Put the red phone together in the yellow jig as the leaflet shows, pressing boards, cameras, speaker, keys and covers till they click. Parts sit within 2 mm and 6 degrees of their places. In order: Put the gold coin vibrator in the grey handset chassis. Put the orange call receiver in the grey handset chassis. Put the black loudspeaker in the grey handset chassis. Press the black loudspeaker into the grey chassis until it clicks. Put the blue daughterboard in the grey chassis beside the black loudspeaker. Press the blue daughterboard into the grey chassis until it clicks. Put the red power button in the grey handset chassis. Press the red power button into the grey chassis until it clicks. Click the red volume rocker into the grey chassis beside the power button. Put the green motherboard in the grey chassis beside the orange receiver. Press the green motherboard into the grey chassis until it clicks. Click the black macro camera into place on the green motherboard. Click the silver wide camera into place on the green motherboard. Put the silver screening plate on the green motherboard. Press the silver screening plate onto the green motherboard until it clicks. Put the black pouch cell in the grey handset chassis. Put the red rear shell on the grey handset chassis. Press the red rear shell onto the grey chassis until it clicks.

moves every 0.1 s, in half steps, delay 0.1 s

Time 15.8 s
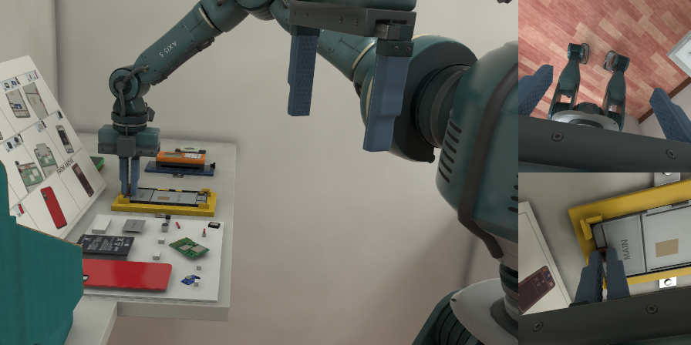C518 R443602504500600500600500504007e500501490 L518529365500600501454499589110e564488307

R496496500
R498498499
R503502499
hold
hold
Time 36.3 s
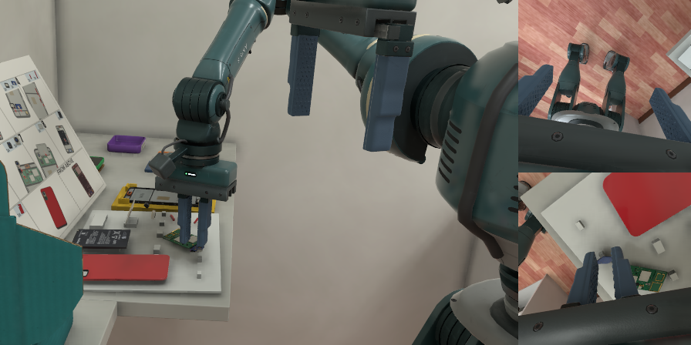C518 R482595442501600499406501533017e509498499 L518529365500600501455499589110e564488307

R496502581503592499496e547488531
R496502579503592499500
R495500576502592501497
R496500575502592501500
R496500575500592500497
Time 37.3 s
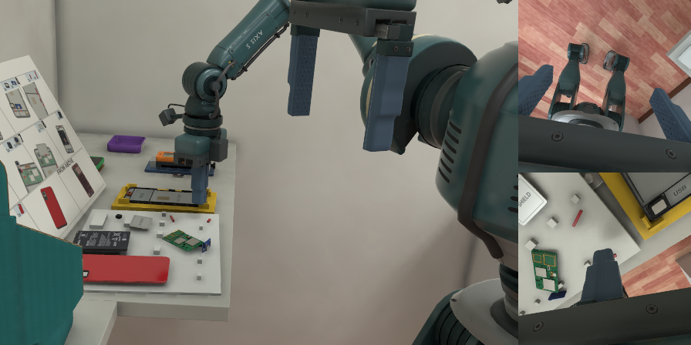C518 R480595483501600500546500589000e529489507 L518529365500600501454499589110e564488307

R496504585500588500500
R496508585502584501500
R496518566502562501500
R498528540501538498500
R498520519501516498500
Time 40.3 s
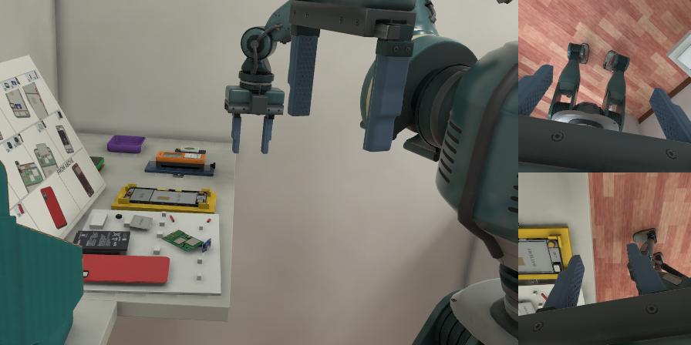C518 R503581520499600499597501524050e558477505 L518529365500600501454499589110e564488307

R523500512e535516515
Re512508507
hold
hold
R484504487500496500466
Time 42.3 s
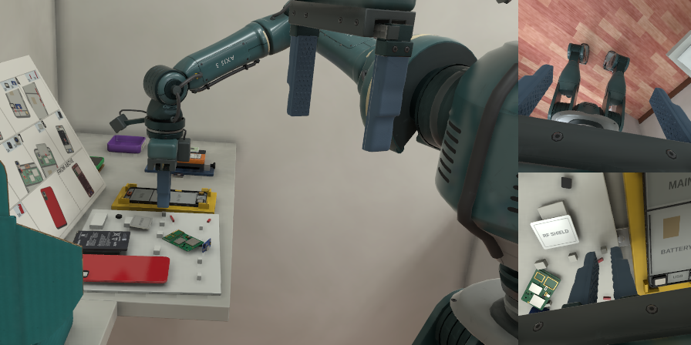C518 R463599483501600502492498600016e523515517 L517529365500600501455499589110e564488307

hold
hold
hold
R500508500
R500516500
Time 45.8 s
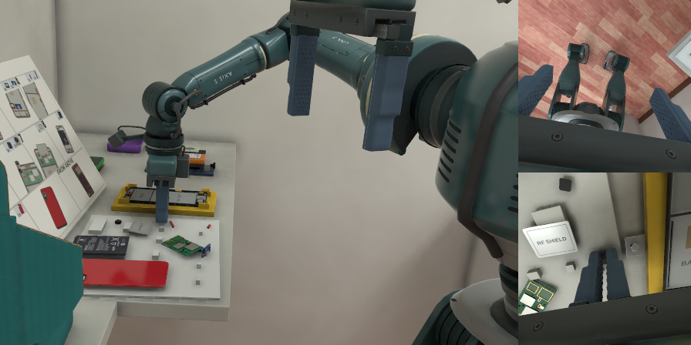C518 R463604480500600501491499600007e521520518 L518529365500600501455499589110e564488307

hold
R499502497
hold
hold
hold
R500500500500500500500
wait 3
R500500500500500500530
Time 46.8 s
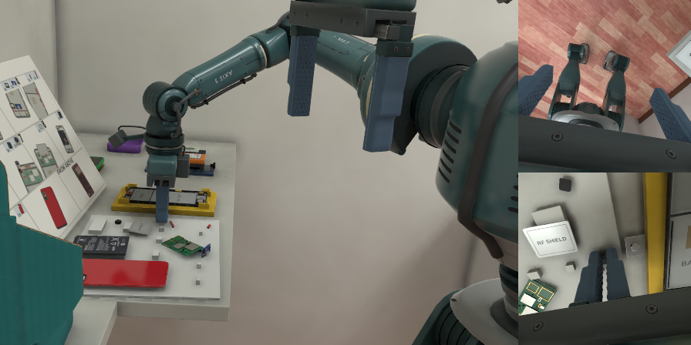C518 R463604480500600501491499600007e521520518 L518529365500600501454499589110e564488307

hold
hold
hold
hold
hold
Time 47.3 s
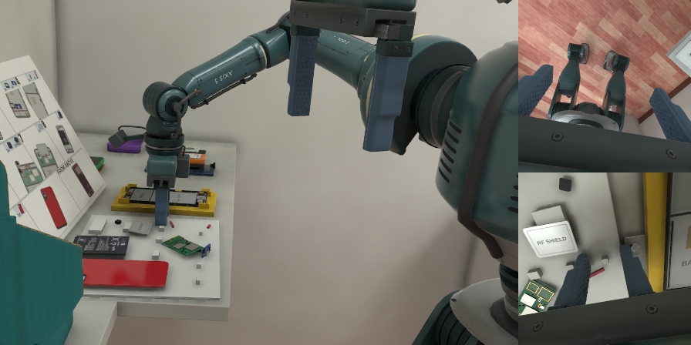C518 R463604480500600500491499600037e521520518 L518529365500600501454499589110e564488307

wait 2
R501492498498494499500
R502472494498478499500
R507458488500458500500
R517460477500434500500
R525470467500418500500
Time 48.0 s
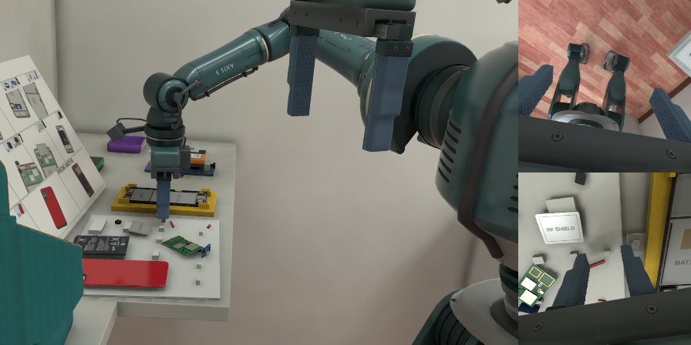C518 R464599479500600500475500597037e522516518 L518529365500600501454499589110e564488307

R531480463500412500500
R531488463500410500500
R528494464500410500500
R528498464500410500500
R528500464500410500500
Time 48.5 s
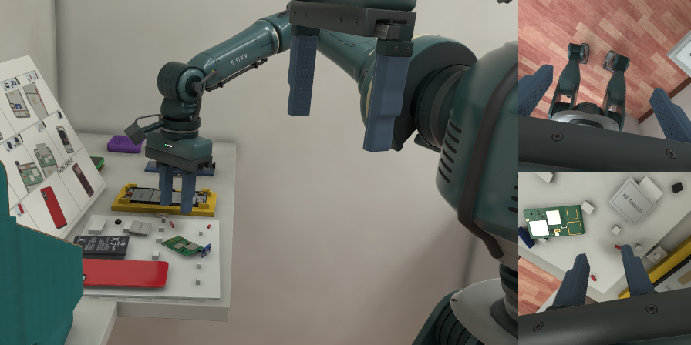C518 R472594470499600500413499549037e524514518 L518529365500600501454499589110e564488307

R528500466501410498500
R528500466501410498500
R528502464500410500500
R529502462500408500500
R529504462501410498500
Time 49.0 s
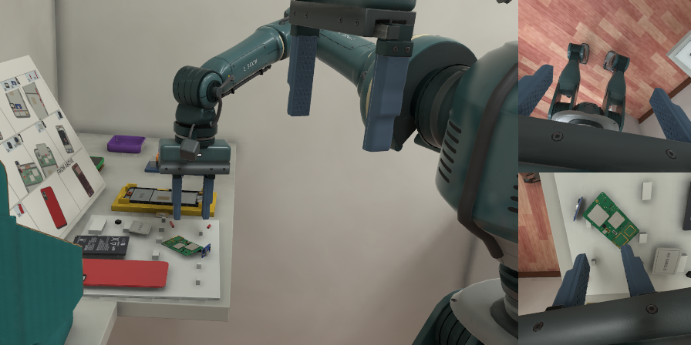C518 R480594460499600500406499467037e523518518 L518529365500600501455499589110e564488307

R532508461501412498500
R531514463499418497500
R525524472501436498500e492604499
R517528481500458500500e496582494
R507516490500480500500e499540497
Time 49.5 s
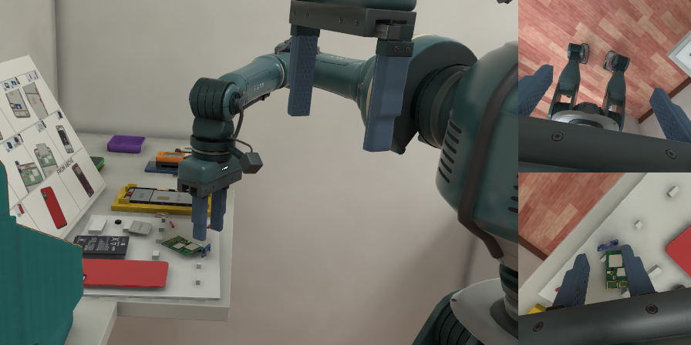C518 R487597451500600500454500411037e520537519 L518529365500600501454499589110e564488307

R503506499
R500500500500500500500
hold
R500504500
R500514500
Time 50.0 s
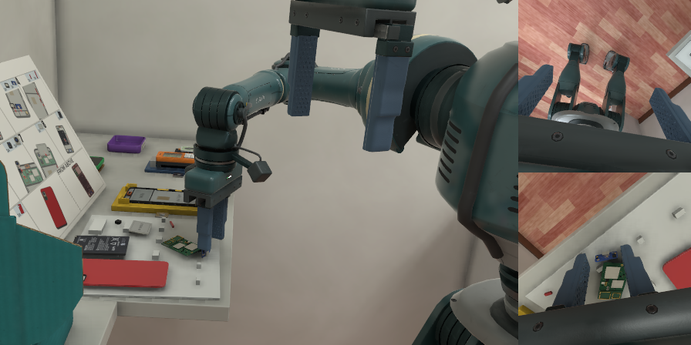C518 R488599450500600500463500407037e520542518 L518529365500600501454499589110e564488307

R499522502
R497520501
R498514499
hold
hold
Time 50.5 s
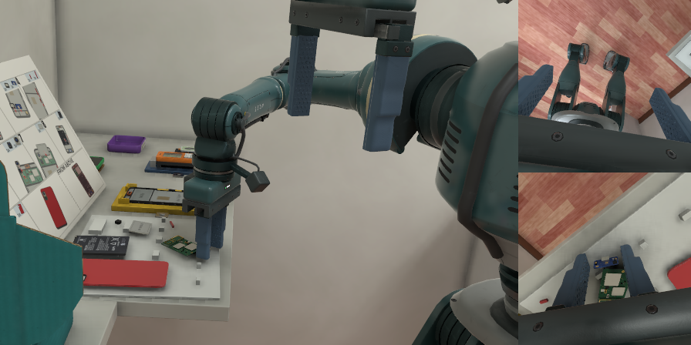C518 R488603450500600500463500407037e520544518 L518529365500600501454499589110e564488307

hold
R500500500500500500488
hold
hold
hold
hold
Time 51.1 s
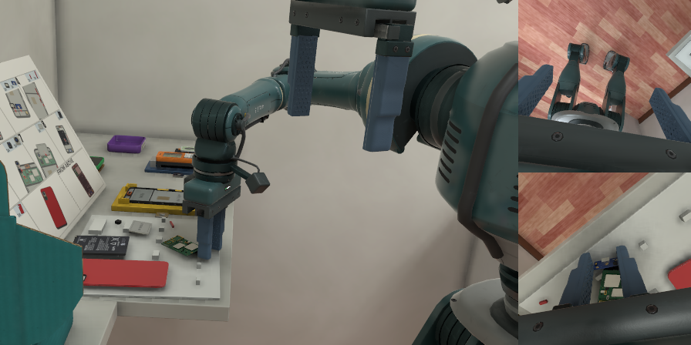C518 R488604450500600500463500407027e520544518 L518529365500600501454499589110e564488307

hold
R501490503498502499500
R503466503494504498500
R506454507489508495500e509352504
R500464520481518489500e525328493
R490476533473526486500e543366492
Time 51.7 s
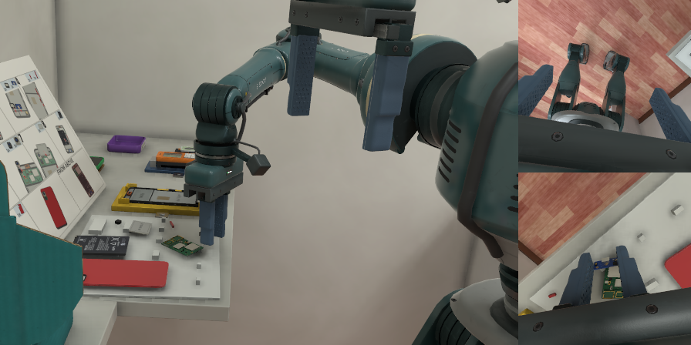C518 R489597451503600494459496409027e521528519 L518529365500600501455499589110e564488307

R483484539470530485500e548424501
R482490547464534478500
R479496554457540468500
R477502558456542461500
R480506557455540457500
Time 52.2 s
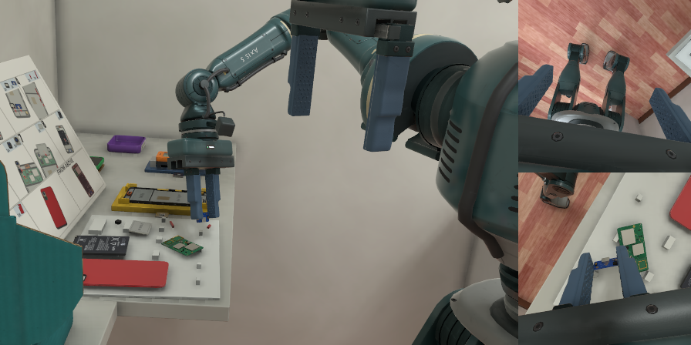C518 R484594464517590459429482432027e531509520 L518529365500600501454499589110e564488307

R479510559457538453500
R477514558460534450500
R481526544470524459500
R487536529480516472500
R494528515491508485500
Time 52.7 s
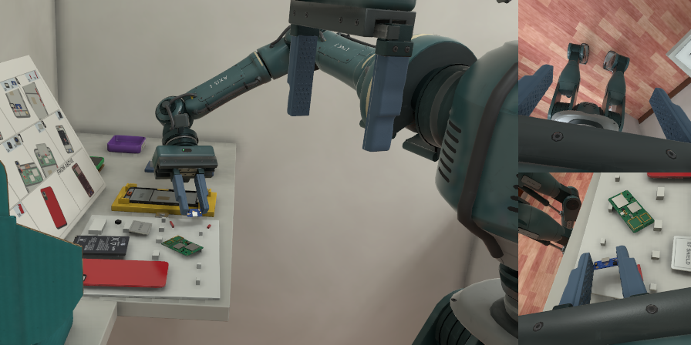C518 R478599477531560426408497460027e526524521 L517529365500600501454499589110e564488307

hold
hold
hold
R500506500
R500512500
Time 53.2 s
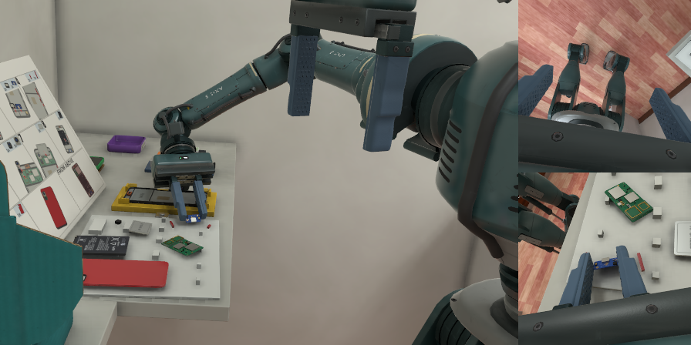C518 R478601478531557424407500462027e524529521 L518529365500600501454499589110e564488307

hold
hold
hold
R500500500500500500506
hold
hold
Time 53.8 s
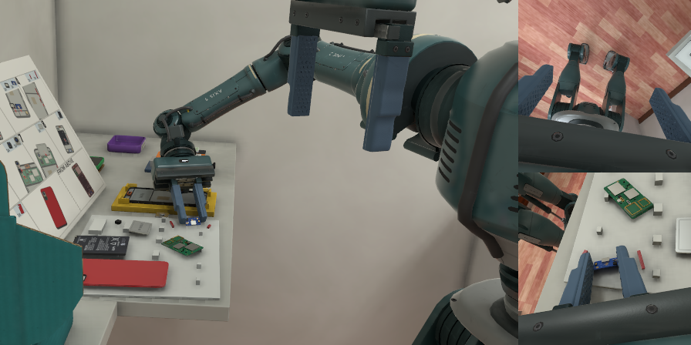C518 R478603478531557424407500462030e523530521 L518529365500600501454499589110e564488307

hold
hold
hold
R500492500501504498500
R499476502503514493500
R499470502509530484500
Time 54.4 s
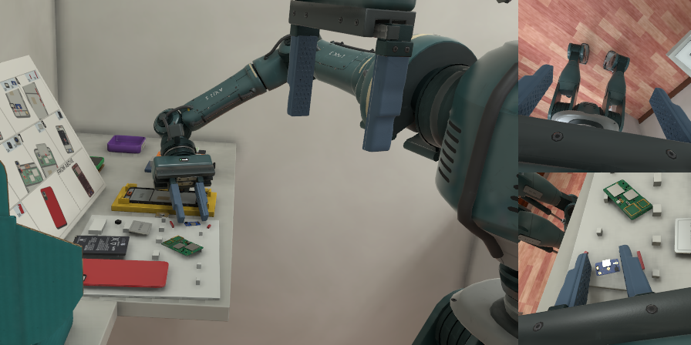C518 R478601478530557423407502464033e524529521 L517529365500600501454499589110e564488307

R501478503517550475500
R500488504525564467500
R498494506529568467500
R498498506535566469500
R498500506539564471500
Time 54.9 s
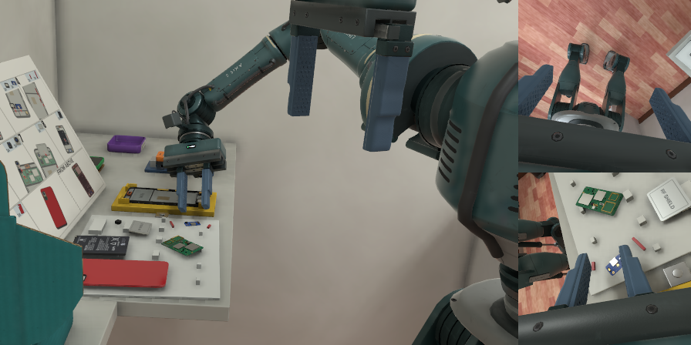C518 R478597479507568427406528518033e530513521 L518529365500600501454499589110e564488307

R498502506544562473500
R497506503550560476500e477408438
R497506503553558477500
R497506501557554479500
R498508499554546480500
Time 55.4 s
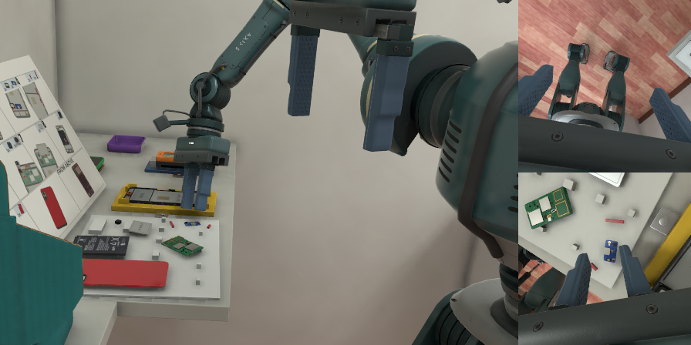C518 R477598481494594465440524576033e527489507 L518529365500600501454499589110e564488307

R499512497548536484500e422458362
R499514497537526490500e446484403
R499508497521514496500e474496454
Re494500489
hold
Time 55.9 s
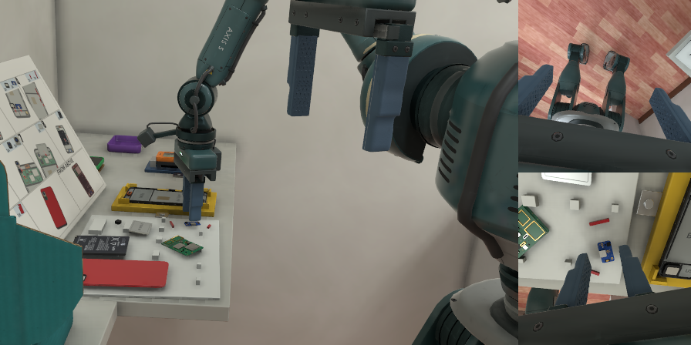C518 R477601480500600500462500593033e511479478 L517529364500600501455499589110e564488307

R501500503
R499500502500500500492
hold
R500500500
hold
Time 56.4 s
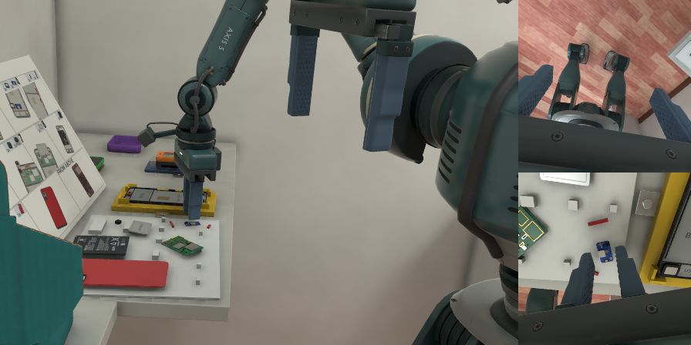C518 R477601480499600500462500593025e511479478 L518529365500600501454499589110e564488307

R502502501
R504512502
R504520502499500497500
R501520503e490516513
R501514503e496512514
R500506500e499504506
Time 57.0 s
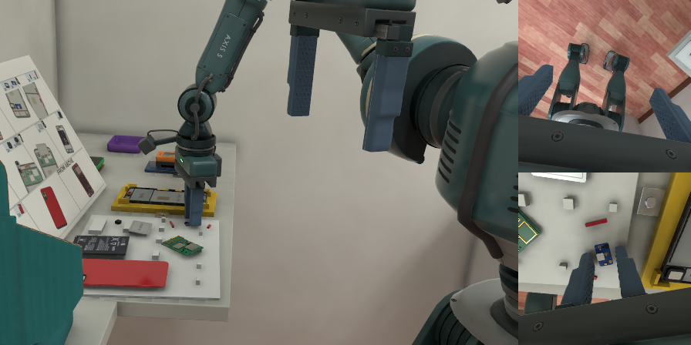C518 R478605481501600499462501593025e509481479 L517529365500600501454499589110e564488307

Re499500502
hold
hold
R500500500500500500487
hold
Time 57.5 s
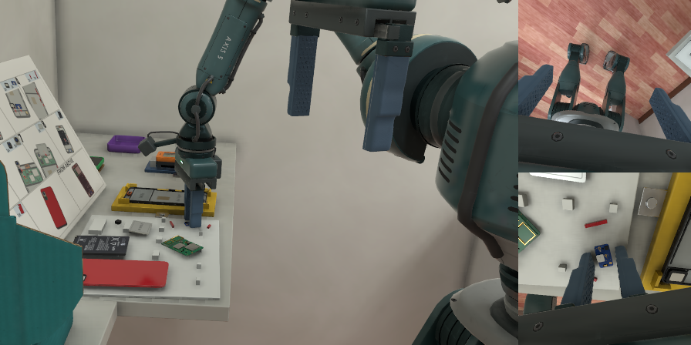C518 R478605480501600499462501593025e509482480 L518529365500600501454499589110e564488307

hold
hold
R499494502500498500500
R500472504500486500500e527486518
R502454516500468500500e551482544
R505456539500442500500e570500585
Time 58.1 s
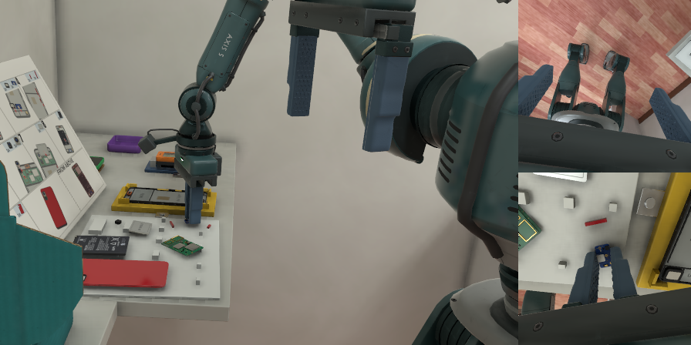C518 R478603481501600499458501591015e511481482 L517529365500600501454499589110e564488307

R504470561500422500500e572520601
R503488569500414500500
R503498569501412498500
R503502569501412498500
R504508567500418500500
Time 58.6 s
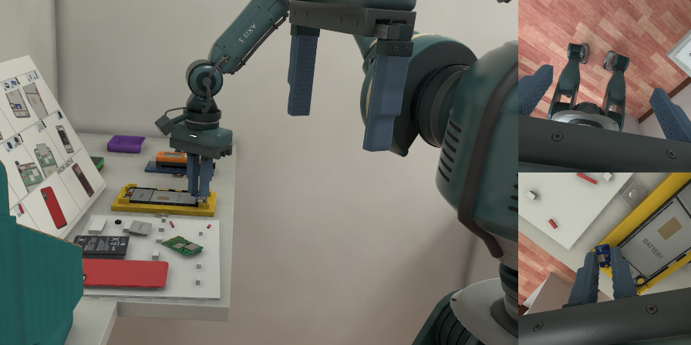C518 R478596495501600499410501543015e528485504 L518529365500600501455499589110e564488307

R504522552500440500500
R501528533502462501500
R500516515502482501500
hold
hold
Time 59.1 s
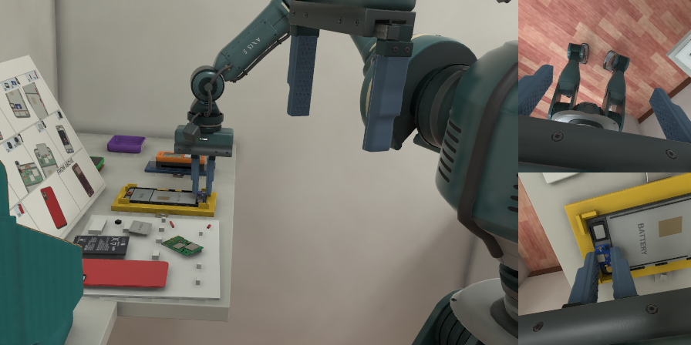C518 R479600507501600499400500496015e533493512 L517529365500600501454499589110e564488307

hold
R498508499
R498514499
R498512499
hold
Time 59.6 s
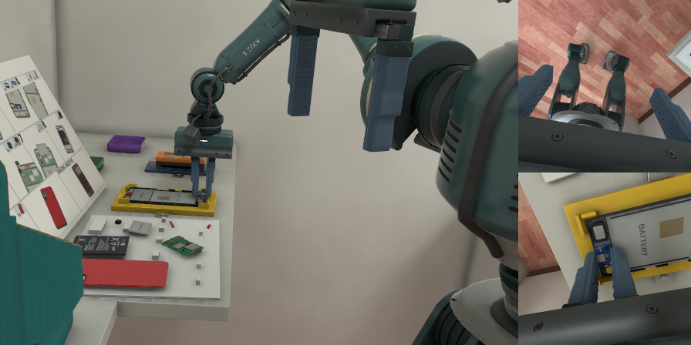C518 R479601507500600499400500496015e532494512 L518529365500600501454499589110e564488307

hold
hold
R500500500500500500506
hold
hold
hold
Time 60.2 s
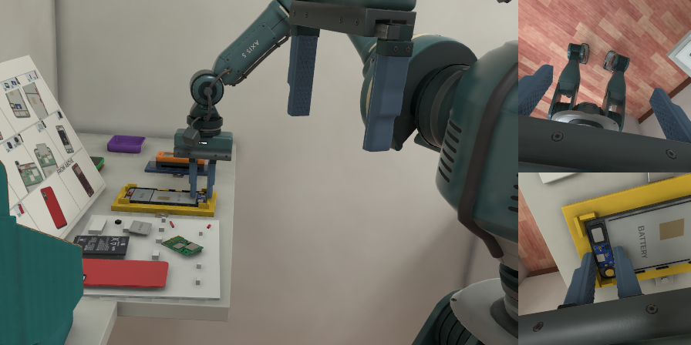C518 R478602507500600499400500496021e531494512 L518529365500600501455499589110e564488307

R500498500
R500494500
R500492500
hold
hold
R500500500
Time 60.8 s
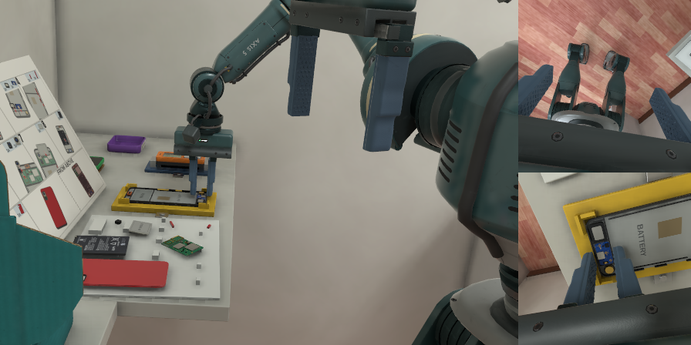C518 R478601507500600499400500496021e532494512 L518529365500600501454499589110e564488307

hold
R500500500500500500485
hold
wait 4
R498502499
R496506498500498500500
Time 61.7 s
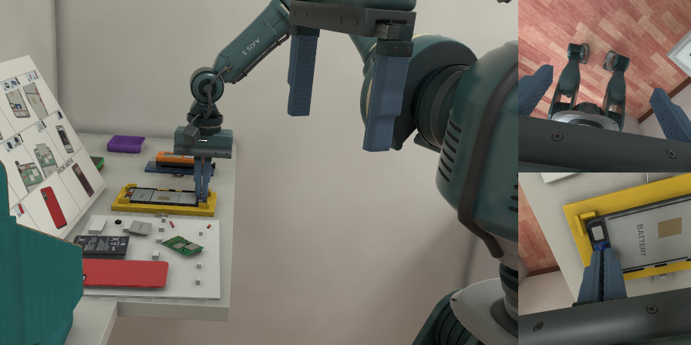C518 R478601507500600499400500496002e532494512 L518529365500600501454499589110e564488307

R496510498
R498512499
R499514502
R499520502
R499522502
